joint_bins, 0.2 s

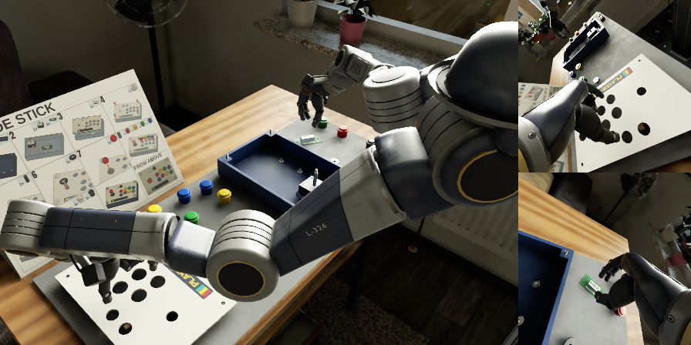R joints -46 69 103 82 -50 -43 -34, 556 -219 96, 1 0 -100, 95 -31 1, 28, tips 15 25 124, 24 68 126, 6 68 125, -10 40 66, -21 39 59. L joints 40 54 -8 32 37 -107 -121, 462 422 74, 0 0 -100, -1 100 0, 55, tips 15 1 125, 15 -95 126, 6 -43 74, -10 -40 66, -22 -39 60. Torso joints 684. Base. Camera -35 630 715, 53 -58 -62, -73 -68 2

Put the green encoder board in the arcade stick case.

135 131 132 116 102 143 164 74 128 128 128 128 128 128 128 128 128 128 128 128 128 128 128 128 128 128 128 128 128 128 146 128 128 128 128 128 128 128 128 128 128 128 128 128 128 128 128 128 128 128
